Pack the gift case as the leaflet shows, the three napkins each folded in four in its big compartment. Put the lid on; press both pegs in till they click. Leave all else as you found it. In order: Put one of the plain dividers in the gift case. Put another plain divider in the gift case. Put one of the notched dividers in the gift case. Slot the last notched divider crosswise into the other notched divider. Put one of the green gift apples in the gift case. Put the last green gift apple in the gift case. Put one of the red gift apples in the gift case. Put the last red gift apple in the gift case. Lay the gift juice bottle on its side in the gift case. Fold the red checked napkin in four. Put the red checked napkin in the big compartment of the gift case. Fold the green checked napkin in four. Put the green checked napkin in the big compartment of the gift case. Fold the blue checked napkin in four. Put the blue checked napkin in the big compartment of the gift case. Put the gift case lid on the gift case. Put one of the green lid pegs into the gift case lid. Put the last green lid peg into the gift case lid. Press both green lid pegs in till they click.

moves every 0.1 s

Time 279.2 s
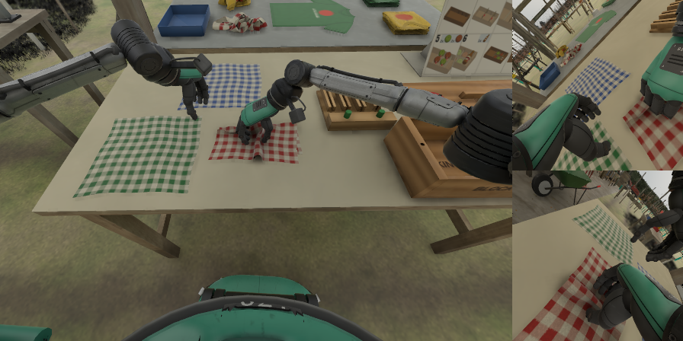C556 R498610350500600502400500498035t515520625i521571625m504567626r487565622l472567609e578546294 L459587362500600500479500402051t515486624i521420626m504420625r487419622l473417610e390543281 E503549

Rt500506500i500495500m500494500r500494500l500495500
Rt501506500i500495500m500494500r500494500l500495500
Rt501506500i500495500m500494500r500494500l500495500
R500502499t501507500i500495500m500494500r500494500l500495500
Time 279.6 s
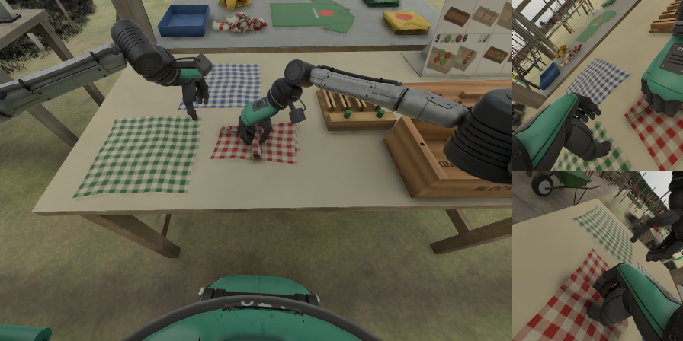C556 R498610350500600502400500498023t515525625i521565625m504560626r487558622l472560609e578546294 L459587362500600500479500402051t515486624i521420626m504420625r487419622l473417610e390543281 E503549

Rt500507500i500495500m500494500r500494500l500495500
Rt500507500i500495500m500494500r500494499l500495500
R501502500t500507499i500495500m500494499r500494499l500495500
Rt500508499i500495500m500494499r500495500l500494500
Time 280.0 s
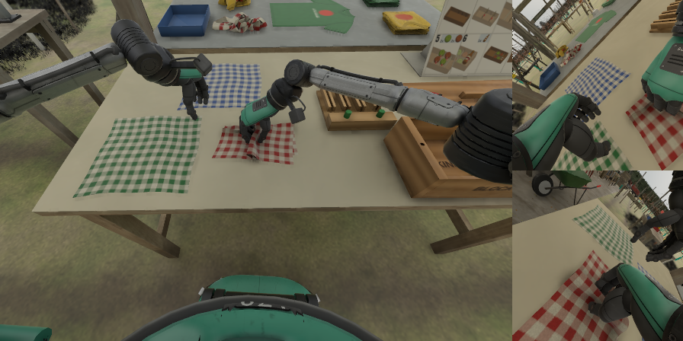C556 R498610350500600502400500498009t515532625i521559626m504552626r487550621l472554609e578546294 L459587362500600500479500402051t515486624i521420626m504420625r487419622l473417610e390543281 E503549

Rt500507500i500494500m500494500
Rt500506500i500494500l501497500
Rt500508499i500493499
Rt500503499i500492499
